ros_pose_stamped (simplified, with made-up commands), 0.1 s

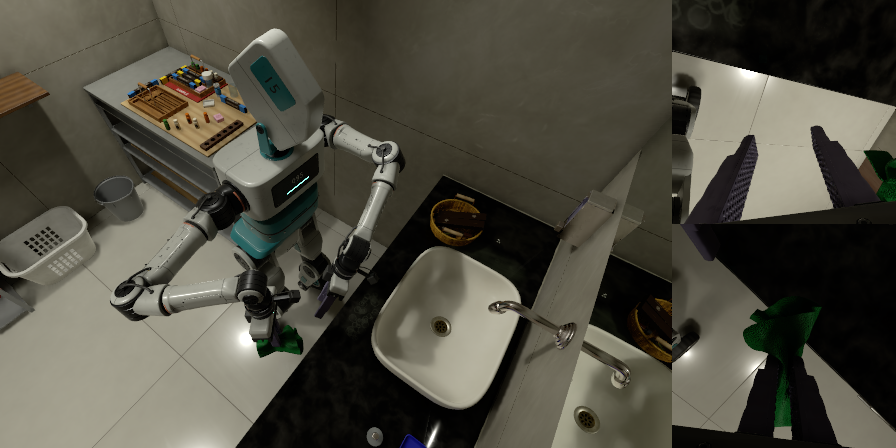R 399 -363 1043, 15 -3 -99, 63 -77 12, 12. L 410 -194 985, -14 -44 -89, 53 -79 31, 56. Base. Camera 720 -510 2007, -38 46 -80, 77 64 1
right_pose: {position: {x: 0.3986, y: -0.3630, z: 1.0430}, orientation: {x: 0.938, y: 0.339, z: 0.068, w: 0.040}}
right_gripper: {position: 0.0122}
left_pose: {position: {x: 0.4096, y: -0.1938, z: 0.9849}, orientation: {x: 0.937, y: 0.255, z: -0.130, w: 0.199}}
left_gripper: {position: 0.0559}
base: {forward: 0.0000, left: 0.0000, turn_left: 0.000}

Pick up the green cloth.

right_pose: {position: {x: 0.3984, y: -0.3630, z: 1.0427}, orientation: {x: 0.938, y: 0.337, z: 0.067, w: 0.040}}
right_gripper: {position: 0.0069}
left_pose: {position: {x: 0.4387, y: -0.1585, z: 0.9847}, orientation: {x: 0.942, y: 0.299, z: -0.070, w: 0.133}}
